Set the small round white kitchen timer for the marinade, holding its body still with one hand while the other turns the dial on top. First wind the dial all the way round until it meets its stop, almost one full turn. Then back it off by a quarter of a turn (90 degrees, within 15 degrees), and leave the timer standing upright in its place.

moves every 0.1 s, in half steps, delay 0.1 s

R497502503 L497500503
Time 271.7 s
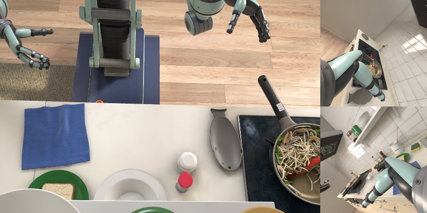C564 R430719411598518504506492400096t515488623i521606624m504606625r487607622e360755504 L578689407497525403403477497096t515512623i521394624m504394625r487393622e555752473

L494502500501502496500
L489506495501508490500
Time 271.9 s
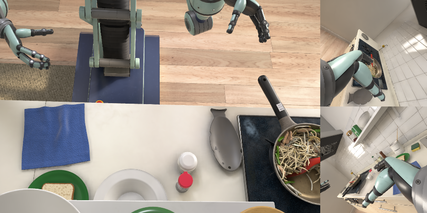C564 R430719411598518504506492400096t515488623i521606624m504606625r487607622e360755504 L577689407497525403403477498096t515512623i521394624m504394625r487393622e555752473

L484510487501514482500
L480512483502518475500
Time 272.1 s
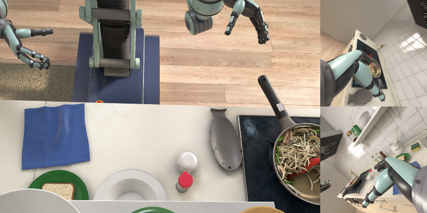C564 R430719411598518504506493400096t515488623i521606624m504606625r487607622e360755504 L576690405494526404402482501096t515512623i521394624m504394625r487393622e555753475

L474516478502524466500
L468518472502528460500
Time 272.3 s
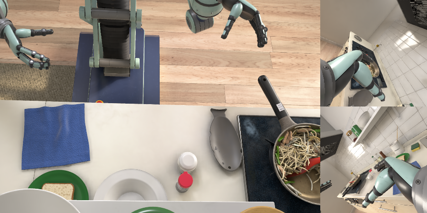C564 R430719411598518504506493400096t515488623i521606624m504606625r487607622e360755504 L575691404491528404401490506096t515512623i521394624m504394625r487393622e557755478

L466522467504532456500e543506547
L463526464505534452500e553498546
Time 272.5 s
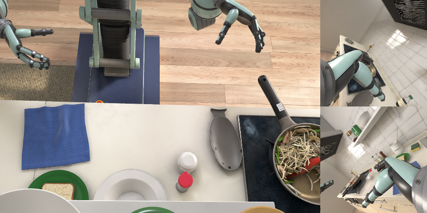C564 R430719411598518504506493400096t515488623i521606624m504606625r487607622e360755504 L570694399484532406402508519096t515512623i521394624m504394625r487393622e560757483

L461528460505536449500e556488543
L460528458506538448500
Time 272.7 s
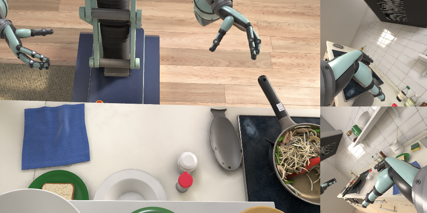C564 R430719411598518504506493400096t515488623i521606624m504606625r487607622e360755504 L566697395479537410409526532096t515512623i521394624m504394625r487393622e565757489

L458530457505540446500
L458532457505542446500
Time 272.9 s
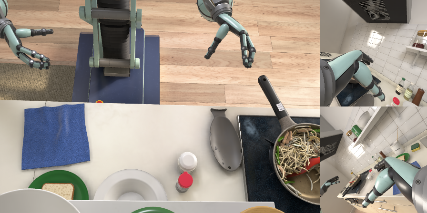C564 R430719411598518504506492400096t515488623i521606624m504606625r487607622e360755504 L562701390474545414421542546096t515512623i521394624m504394625r487393622e572755494

L458532457506540445500
L460532455505540443500
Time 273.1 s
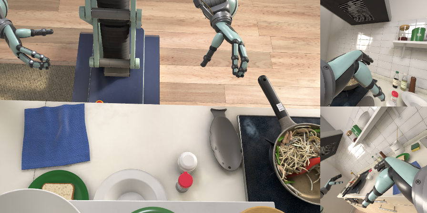C564 R430719411598518504506493400096t515488623i521606624m504606625r487607622e360755504 L558705385471552420439555558096t515512623i521394624m504394625r487393622e579751497

L460532455505540446500
L460534455505540446500
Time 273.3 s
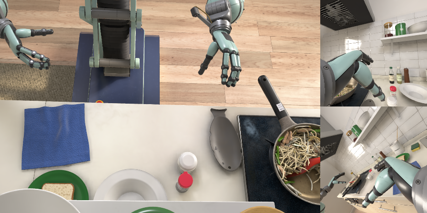C564 R430719411598518504506493400096t515488623i521606624m504606625r487607622e360755504 L553709380471560426462564567096t515512623i521394624m504394625r487393622e585744497

L463534455505540446500
L464536457506540445500
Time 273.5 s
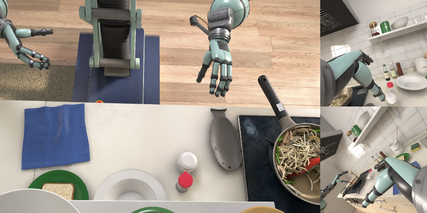C564 R430719411598518504506493400096t515488623i521606624m504606625r487607622e360755504 L549713375474568431486568572096t515512623i521394624m504394625r487393622e591737495

L467538459505540446500
L468538458505540446500
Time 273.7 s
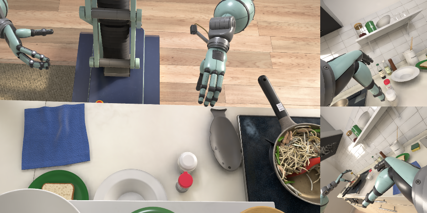C564 R430719411598518504506493400096t515488623i521606624m504606625r487607622e360755504 L546718370478574437511566574096t515512623i521394624m504394625r487393622e595728490

L468540458503538445500
L468542458505538443500
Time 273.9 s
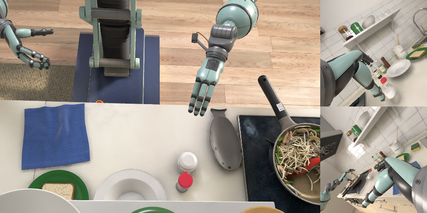C564 R430719411598518504506492400096t515488623i521606624m504606625r487607622e360755504 L543722365485580441534560572096t515512623i521394624m504394625r487393622e596720485

L470544459506540445500
L471544461505540446500
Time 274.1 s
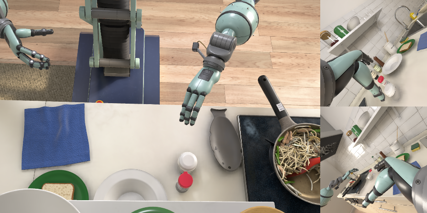C564 R430719411598518504506493400096t515488623i521606624m504606625r487607622e360755504 L541727360494583445556549567096t515512623i521394624m504394625r487393622e594716479

L475546465505538449500
L480548469504534450500
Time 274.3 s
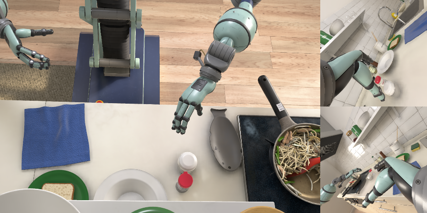C564 R430719411598518504506493400096t515488623i521606624m504606625r487607622e360755504 L538733356502585447574534558096t515512623i521394624m504394625r487393622e590713472

L484546473504532453500
L488544478504530459500
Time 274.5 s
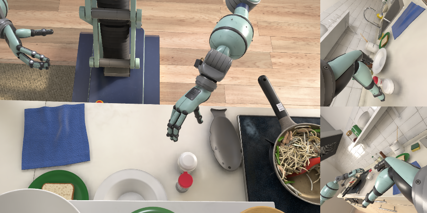C564 R430719411598518504506493400096t515488623i521606624m504606625r487607622e360755504 L537738352511584448586519548096t515512623i521394624m504394625r487393622e585711466

L493538482502522469500
L496532487501512482500
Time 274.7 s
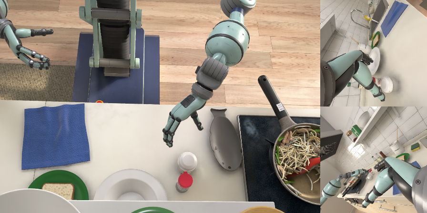C564 R430719411598518504506493400096t515488623i521606624m504606625r487607622e360755504 L537741350516584448591508541096t515512623i521394624m504394625r487393622e580710461

L500526492500504492500
L500520494
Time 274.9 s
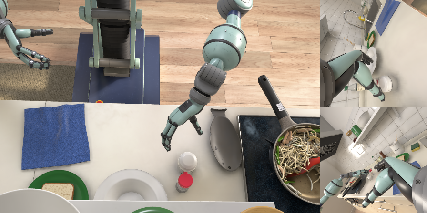C564 R429719411598518504506493400096t515488623i521606624m504606625r487607622e360755504 L537746347520583447594500535096t515512623i521394624m504394625r487393622e577711458

L499512499
L497504503
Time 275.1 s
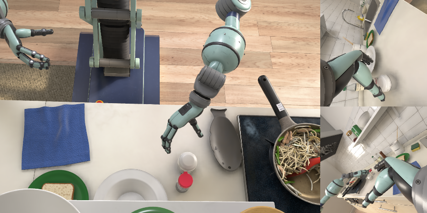C564 R430719411598518504506493400096t515488623i521606624m504606625r487607622e360755504 L537747346520583447594500535096t515512623i521394624m504394625r487393622e576711457

hold
hold
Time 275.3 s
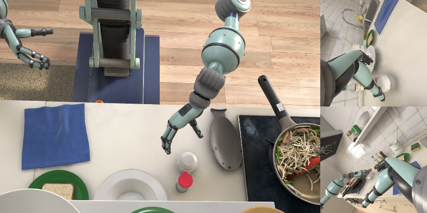C564 R430719411598518504506493400096t515488623i521606624m504606625r487607622e360755504 L537748346520582447594500535096t515512623i521394624m504394625r487393622e576712457

hold
hold
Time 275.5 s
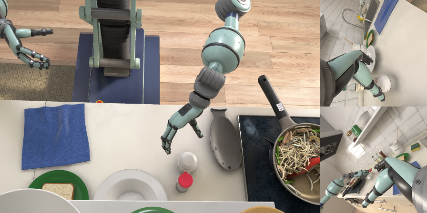C564 R430719411598518504506493400096t515488623i521606624m504606625r487607622e360755504 L537748346520582447594500535096t515512623i521394624m504394625r487393622e576712457

hold
L496498507
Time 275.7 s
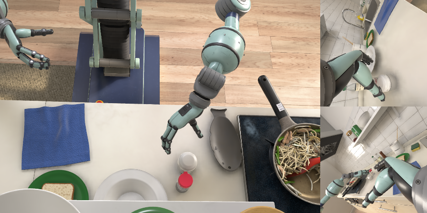C564 R430719411598518504506493400096t515488623i521606624m504606625r487607622e360755504 L537748346520582447594500535096t515512623i521394624m504394625r487393622e576712457

hold
hold
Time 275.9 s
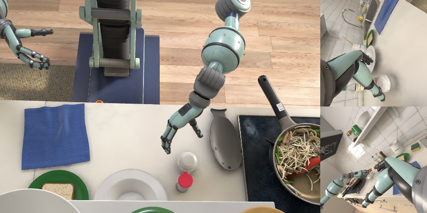C564 R430719411598518504506493400096t515488623i521606624m504606625r487607622e360755504 L537748346520582447593500535096t515512623i521394624m504394625r487393622e576712457

L497500506
hold
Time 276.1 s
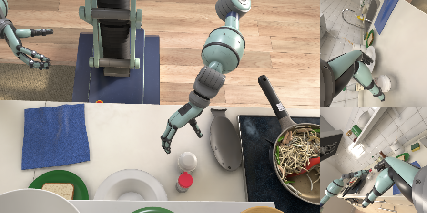C564 R430719411598518504506493400096t515488623i521606624m504606625r487607622e360755504 L537748346520582447593500535096t515512623i521394624m504394625r487393622e576712458

L497502503t500499501i500501501m500502500r500502500
L504514496t500496501i500505501m500505500r500505500
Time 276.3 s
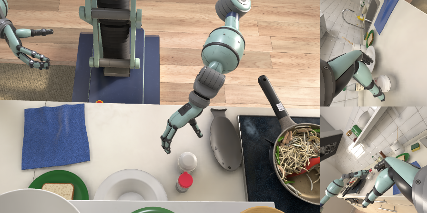C564 R430719411598518504506493400096t515488623i521606624m504606625r487607622e360755504 L537748346520582447593500535096t515512623i521394624m504394625r487393622e576712458

L508526486r500505500
R497502503 L511536483t500494501i500506501m500505500r500505500
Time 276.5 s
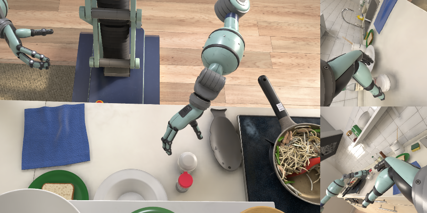C564 R430719411598518504506492400096t515488623i521606624m504606625r487607622e360755504 L538750345520582447594500535096t515510624i521398625m504397625r488397622e575712457

L511538480t500494500i500504500m500505500r500505500
L512538479500498500500t500494501i500503500m500501500
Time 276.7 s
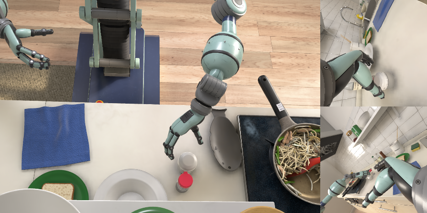C564 R430719411598518504506493400096t515488623i521606624m504606625r487607622e360755504 L539754342520583447594500535091t515506624i521401626m504400625r488399622e573713456

L510536481t500485502i500508501m500504500
L505530489t500498500i500501500m500501500
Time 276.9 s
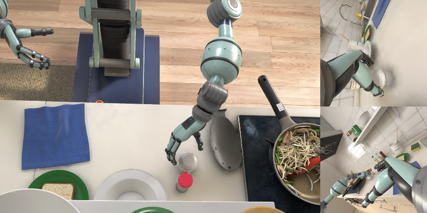C564 R430719411598518504506493400096t515488623i521606624m504606625r487607622e360755504 L541759339520583448593500536086t515503625i521403625m504401625r488402622e569715454

L503520494t500503499i500499500m500502500
L501508501
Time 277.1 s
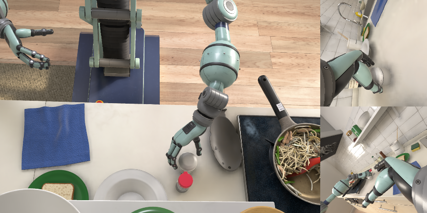C564 R430719411598518504506493400096t515488623i521606624m504606625r487607622e360755504 L541761338520583448593500536076t515496626i521407626m504403625r488402622e566716452

hold
hold
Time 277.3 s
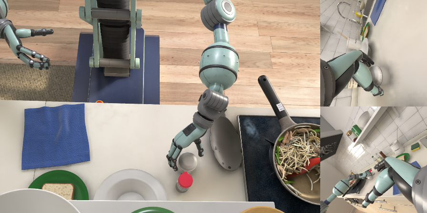C564 R430719411598518504506493400096t515488623i521606624m504606625r487607622e360755504 L542763337520583448593500536084t515502624i521404626m504403625r488402622e564716451

hold
hold
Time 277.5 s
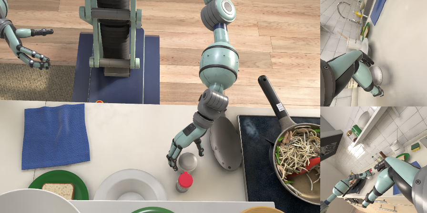C564 R430719411598518504506493400096t515488623i521606624m504606625r487607622e360755504 L542763337520583448593500536085t515503624i521403626m504403625r488402622e564716451

hold
R497502497499500499500 L497496506t500495500i500502500m500504500r500504500
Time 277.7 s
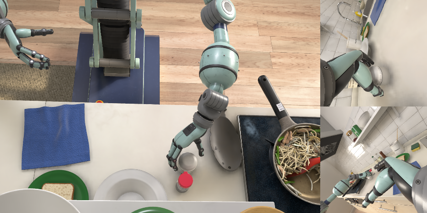C564 R430719411598518504506493400096t515488623i521606624m504606625r487607622e360755504 L542763337520583448593500536085t515503624i521403626m504403625r488402622e564716451

R500500492499500496500 L497498503t500492500i500506500m500507500r500507500
R503500483497500492500 L496500501t500489500i500509500m500510500r500510500
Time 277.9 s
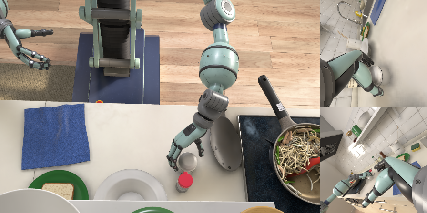C564 R430719410598518504506492400096t515488623i521606624m504606625r487607622e360755503 L542763336520583447593500536083t515502624i521404626m504404625r488403622e564716451

R504500476496498490500 L496500504t500489500i500510500m500511500r500510500
R507502470496498490500 L496498507t500489500i500511500m500511500r500511500
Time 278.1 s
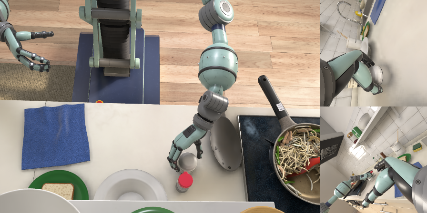C564 R430719407599514504506491401096t515488623i521606624m504606625r487607622e362756502 L542763335520583447593500536068t515494624i521411626m504412625r488411622e562715450

R509500467497500489500 Lt500489500i500511500m500511500r500511500
R511500463496500487500 Lt500501500i500506500m500501500r500505500
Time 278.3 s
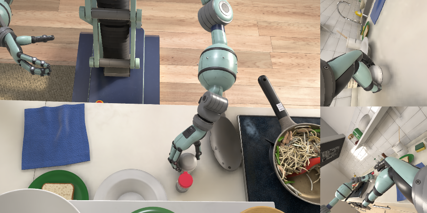C564 R431718404599511505506489401096t515488623i521606624m504606625r487607622e365757499 L542764335520583447593500536058t515490624i521417626m504417625r488418622e561715450

R512500462494498486500 Lt500487499m500502499
R515502462494498486500 Lt501473496i500510499m500506498
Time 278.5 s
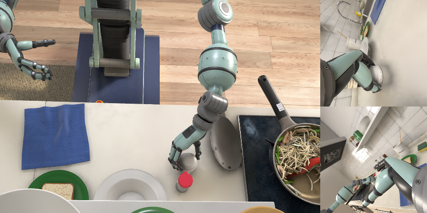C564 R433718399600506505506487401096t515488623i521606624m504606625r487607622e369758495 L541763335520583447593500536058t515491624i521419626m504418626r488422622e561715450

R518502462494500486500 L497492511t502463492i499516498m500509498
R519502463494500486500 L495476514i499517497m500511498
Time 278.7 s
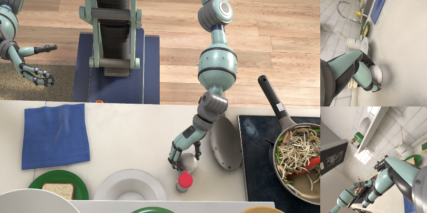C564 R435718395600500506506484401096t515488623i521606624m504606625r487607622e374759492 L542764335520583448593500536056t515488624i521417626m504417625r488421622e561715450

R521504464494500486500 L489454517t502466492i499521497m500514498r500503500
R525506469494500486500 L476432524497498500500i500522496m501515497
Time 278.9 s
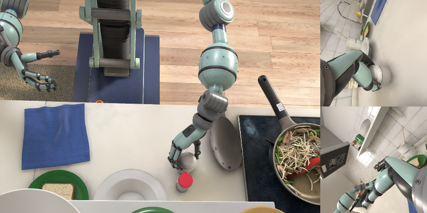C564 R437718390600495506505482402096t515488623i521606624m504606625r487607622e379760488 L541761335520583448593500536055t515486624i521417626m504416625r488421622e562715450

R528506471496500487500 L464422537496496501500
R528508474496498487500 L448420547493494504500
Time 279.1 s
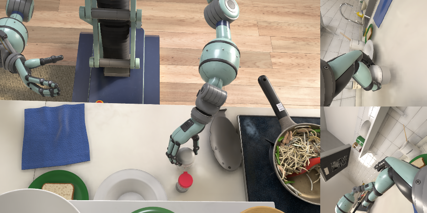C564 R439718387599491506505480402096t515488623i521606624m504606625r487607622e384761485 L539756337520582447593500536055t515487624i521417626m504417625r488423622e566714452

R529508476494498486500e552492458 L436418555490492507500
R534512480494500486500e542490463 L427420560490490510500
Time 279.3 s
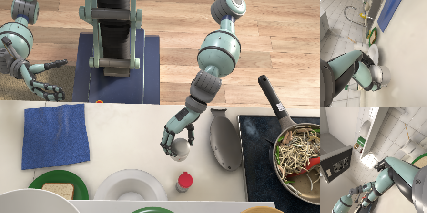C564 R443719383599485508504478403096t515488623i521606624m504606625r487607622e389761482 L533745343520581445592504539055t515487624i522418625m505417625r488424622e572712455

R537512483496500487500e538490467 L420424568490490510500
R538514487497500486500e539490468 L415430570489490509500
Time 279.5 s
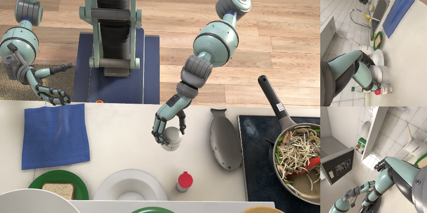C564 R447720381598481508504476403096t515488623i521606624m504606625r487607622e393761480 L527739347520580443590507542055t515487624i522418625m505417625r488424622e576711457

R539514491496500485500e548490471 L413436572489490509500
R535514495496500487500 L412440573490492510500
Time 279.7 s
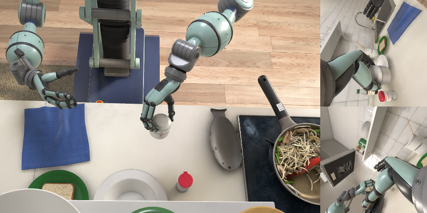C564 R452721379596475509502474403096t515488623i521606624m504606625r487607622e396761479 L516729356520577439588513546055t515487624i522418625m505417625r488424622e578711459

R534514500496498490500 L411444575490492510500
R530514501496498490500 L408450575490490507500
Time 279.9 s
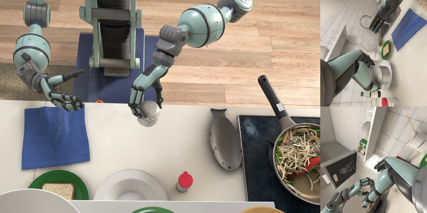C564 R456722378595470510501472404096t515488623i521606624m504606625r487607622e401761478 L507722363519575437586519548055t515487624i522418625m505417625r488424622e577711458

R527512504496500490500 L408456575490490507500e463506475
R520510505497500492500 L413464569490492507500
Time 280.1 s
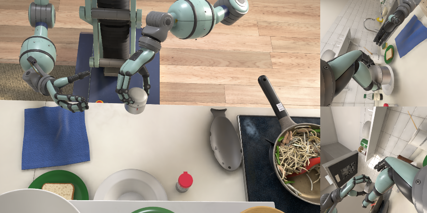C564 R459724378594467511501471404096t515488623i521606624m504606625r487607622e406761477 L497717371519573435583523551055t515487624i522418625m505417625r488424622e574713457

R514508505 L425472563492494506500
R504504504500500497500 L438480552493494504500t503465491i498520497
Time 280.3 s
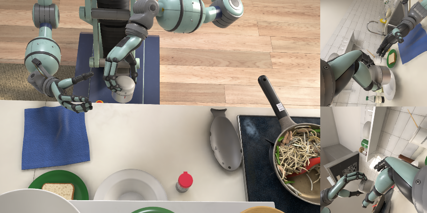C564 R462725378593465511500470405096t515488623i521606624m504606625r487607622e409762477 L488713378519571433581528552055t515487625i522418625m505417625r488424622e570713454

L454488539496496504500
R497500503 L471496524497498503500
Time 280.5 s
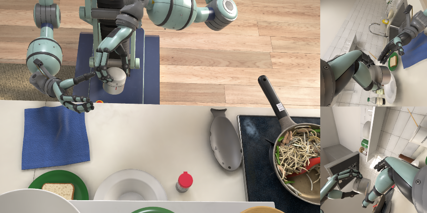C564 R462725378593464511500470405096t515488623i521606624m504606625r487607622e411762478 L482711383519570431579530553055t516487624i521418625m505417625r488424622e565714451

hold
L496500504
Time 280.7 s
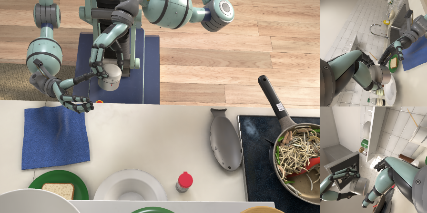C564 R462725378593464511500470405096t515488623i521606624m504606625r487607622e411762478 L480711384519570431578532553055t516487624i521417625m504417625r488424622e563715450

hold
hold
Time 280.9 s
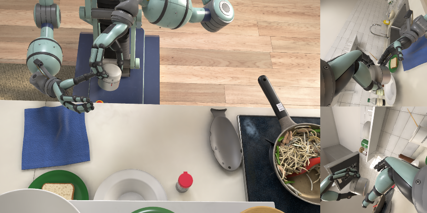C564 R462725378593464511500470405096t515488623i521606624m504606625r487607622e411762478 L480711384519570431578532553055t516487624i521417625m504417625r488424622e562715450

hold
R496500504
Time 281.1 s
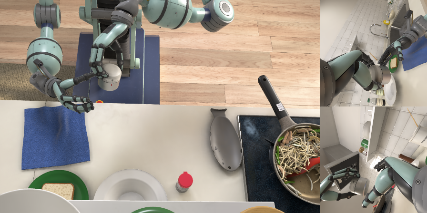C564 R462725378593464511500470405096t515488623i521606624m504606625r487607622e411762478 L480711384519570431578532553055t516487624i521417625m504417625r488424622e562715450

R494500506 L496502504
R493500507
